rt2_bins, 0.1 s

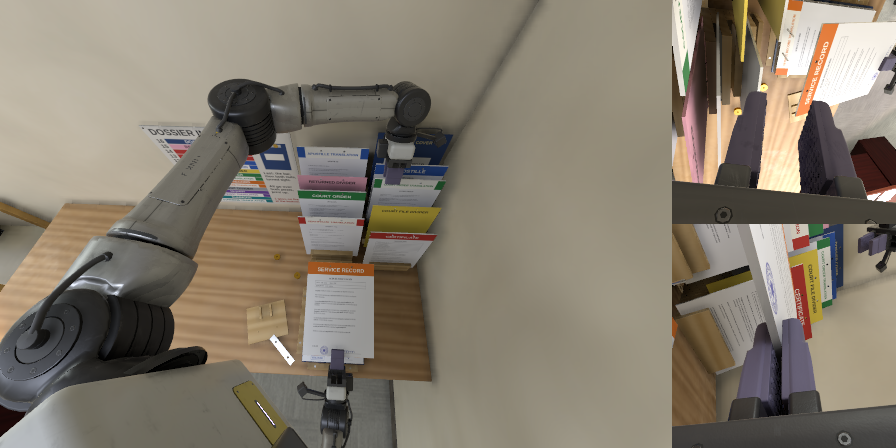R 192 22 168, 75 61 26, -21 -16 96, 4. L 594 192 491, -25 -20 -95, -73 -60 32, 25. Base. Head 42 62. Camera 208 43 951, 35 31 -88, 67 -74 0

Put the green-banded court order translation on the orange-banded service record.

0 119 125 113 120 139 128 255 138 133 123 136 119 128 188 128 128 128 128 128
